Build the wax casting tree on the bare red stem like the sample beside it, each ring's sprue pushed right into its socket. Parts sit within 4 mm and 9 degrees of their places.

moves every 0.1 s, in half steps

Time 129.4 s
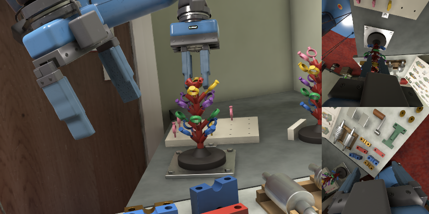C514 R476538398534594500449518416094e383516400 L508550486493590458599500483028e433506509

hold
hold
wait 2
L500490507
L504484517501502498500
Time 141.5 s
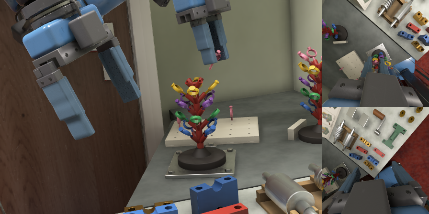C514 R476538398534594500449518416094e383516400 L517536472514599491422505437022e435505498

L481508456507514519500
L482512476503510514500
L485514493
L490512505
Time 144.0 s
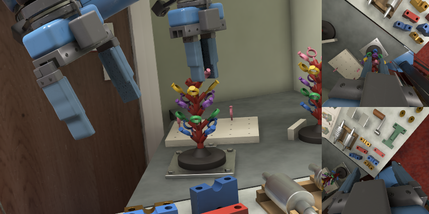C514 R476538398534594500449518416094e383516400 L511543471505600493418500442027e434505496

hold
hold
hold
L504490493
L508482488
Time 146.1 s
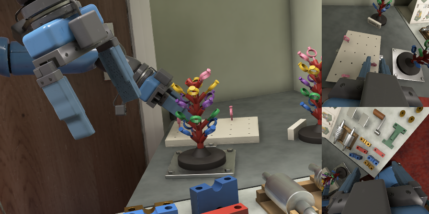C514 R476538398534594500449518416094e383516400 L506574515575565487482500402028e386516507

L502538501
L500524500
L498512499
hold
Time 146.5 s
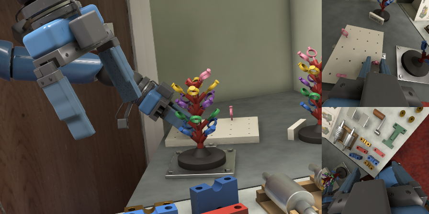C514 R476538398534594500449518416094e383516400 L506580515575565487483500401028e388516507

hold
L500500500500500500493
hold
hold
hold
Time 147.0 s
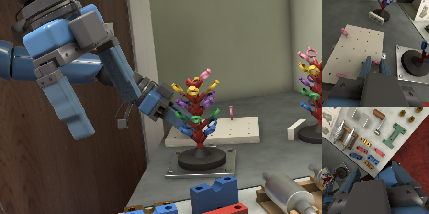C514 R476538398534594500449518416094e383516400 L506580515575565487483500401022e388516507

hold
hold
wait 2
L500488500
L500474500
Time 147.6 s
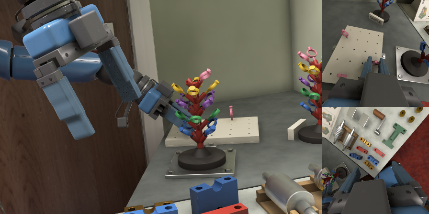C514 R476538398534594500449518416094e383516400 L506578515575565487483500401022e388516507

L502460497500496504500
L508450491496492509500
L519444481492488519500
L527444472492480528500
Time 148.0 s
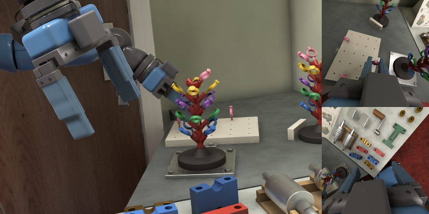C514 R475537398534594500449518416094e383516400 L509567512569572490491495401022e389516507

L536440466489472536500
L542436458487466539500
L539430451489462543500
L532428447491458544500
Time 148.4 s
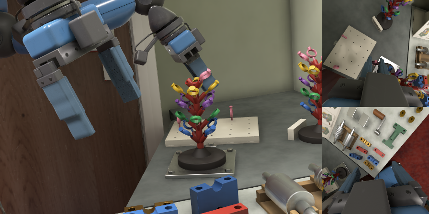C514 R476538398534594500449518416094e383516400 L517553502546589499521488403022e408515507

L521430445493458543500
L511434445494460542500
L501446451495464537500
L494460458497470531500
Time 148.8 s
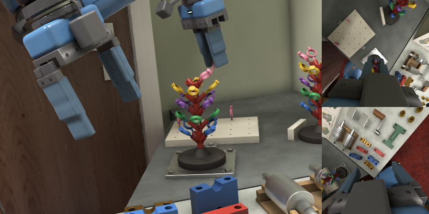C514 R476538398534594500449518416094e383516400 L519540491517598505550496414022e432507501

L488478466498480522500
L487494472497488515500
L486506481497494508500
L488510490498498503500
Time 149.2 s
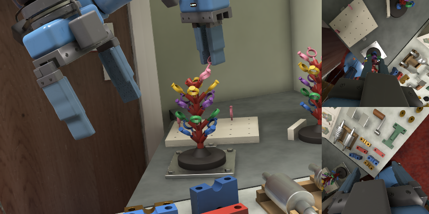C514 R476538398534594500449518416094e383516400 L516539486507600505558500418022e438503498

hold
hold
L500500500
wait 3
L498502499
L497504498
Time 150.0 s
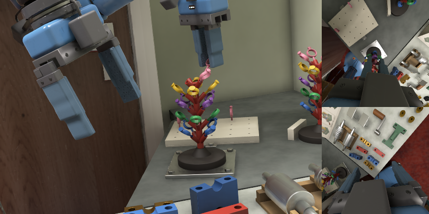C514 R476538398534594500449518416094e383516400 L516540485507600505558500418022e437504498

L494506494
L493508493
L492510495
L491512496
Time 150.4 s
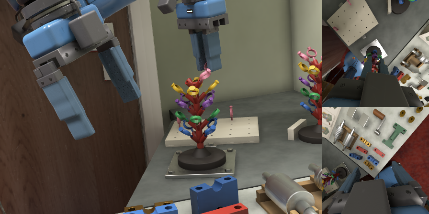C514 R476538398534594500449518416094e383516400 L514541484507600505558500418022e435505498

L493510496
L495508497
hold
hold
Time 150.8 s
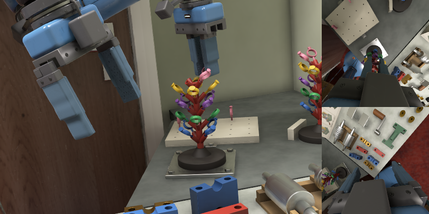C514 R476538398534594500449518416094e383516400 L513543483507600505558500418022e434505498

hold
L498500499500500500506
hold
hold
hold
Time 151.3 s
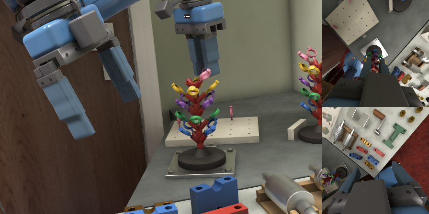C514 R476538398534594500449518416094e383516400 L513543483507600505558500418028e434505498

hold
hold
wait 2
L507492504
L515484510
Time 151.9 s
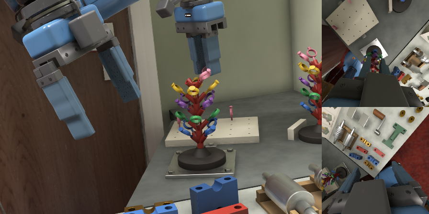C514 R476538398534594500449518416094e383516400 L514542484507600505558500418028e434505498

L525480516500504500500
L531486522500508500500
L531504530497516501500
L527522536494524501500
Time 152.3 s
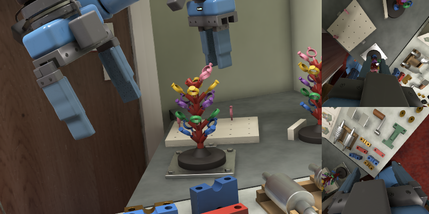C514 R476538398534594500449518416094e383516400 L521542489507600503550499413028e440502500

L512538548496528502500
L492550559498532506500
L468558575500534512500
L452560586500534514500
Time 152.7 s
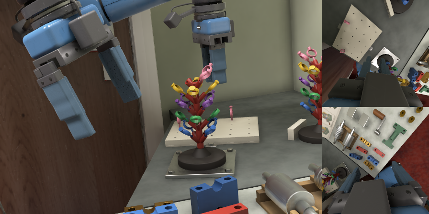C514 R476538398534594500449518416094e383516400 L517553504500600500527500404028e439503505

L441558591502532516500
L437554590502532516500
L435554589500532514500
L440554585500534514500
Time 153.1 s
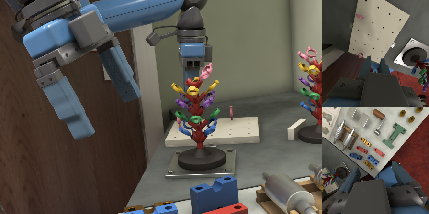C514 R476538398534594500449518416094e383516400 L504566524489599501503502400028e432507512

L453552572500532512500
L466552556499528509500
L481550537498518506500
L491544521501510503500
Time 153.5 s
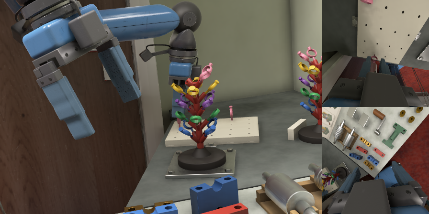C514 R476538398534594500449518416094e383516400 L497577535483599502485500401028e430507516

L497532508502506501500
L499520502500502500500
L500508500
hold
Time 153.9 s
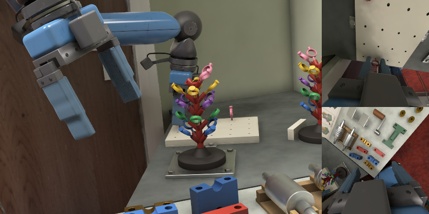C514 R476538398534594500449518416094e383516400 L497581536483598503483500401028e431507517

hold
L500500500500500500493
hold
hold
hold
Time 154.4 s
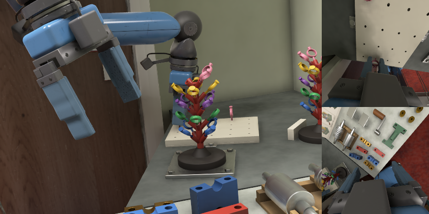C514 R476538398534594500449518416094e383516400 L497581536483598503483500401022e431507517

hold
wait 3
L498486499
L499472497
L499458490502496497500
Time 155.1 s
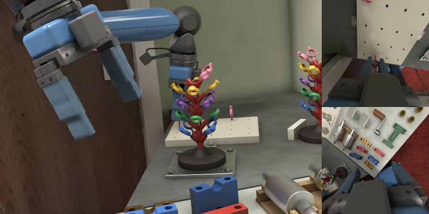C514 R476538398534594500449518416094e383516400 L497577535483599503483500401022e430507516

L499448480503492492500
L498442458504484486500
L499438435509476479500
L499432416510472473500
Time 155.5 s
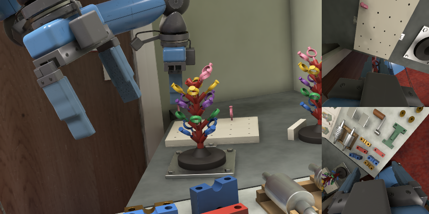C514 R476538399534594500449518416094e383516400 L497564524496600507498507400022e422511512

L500426405511470469500
L498424401509470468500
L499422399506470468500
L500424397505470467500
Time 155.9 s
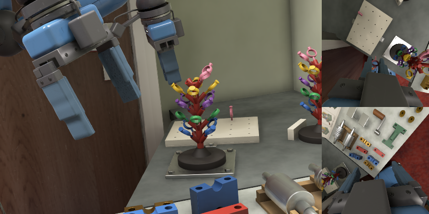C514 R476538398534594500449518416094e383516400 L496546502518597515523511403022e411514506

L498432396504470464500
L498446396505470463500
L497460398505470463500
L499478413503472469500
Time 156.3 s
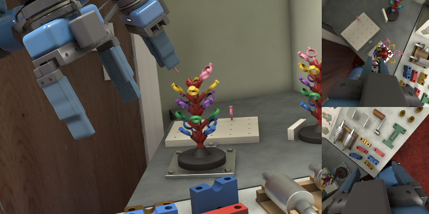C514 R476538398534594500449518416094e383516400 L496536480540588525546505412022e407514500

L500496433505476474500
L504508457503482481500
L508514477501488487500
L510516495
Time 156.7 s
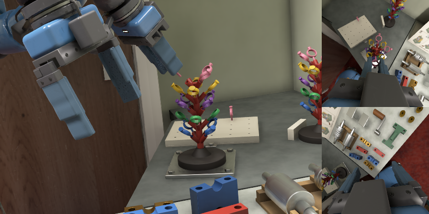C514 R476538398534594500449518416094e383516400 L497538472547582533557500418022e407514497

L509514504500498500500
hold
L502500501
hold
L500500500
